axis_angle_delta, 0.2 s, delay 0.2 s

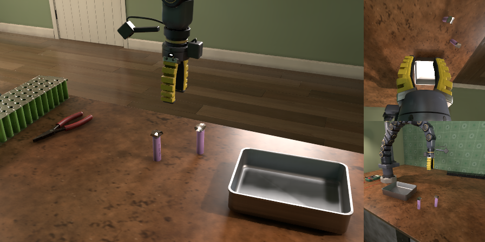R 516 -66 227, 6 -1 -100, 7 -100 1, 39. Camera 237 513 486, 37 -81 -45, -91 -42 0

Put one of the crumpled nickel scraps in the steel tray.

position: 6.3 -5.3 -5.5; rotation: -0.17 -0.68 0.71 2.7; gripper: 3.8
